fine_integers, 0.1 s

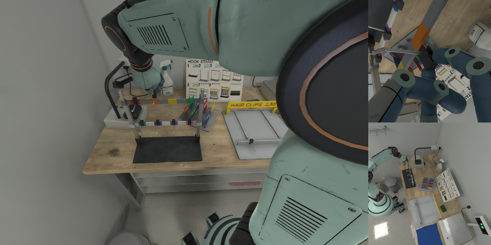R 490 34 345, 41 -23 -88, 77 -43 47, 24, tips 0 29 102, 13 5 147, -15 7 149. Base. Camera 44 168 626, 60 -37 -71, -52 -85 0
48971,3379,34457,23324,13654,3427,2355,0,2881,10197,1339,489,14736,-1477,682,14871,0,0,0

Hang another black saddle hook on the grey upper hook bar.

49067,3768,34328,23326,13682,3436,886,0,2871,10203,702,352,14527,-883,604,14674,9,-18,2
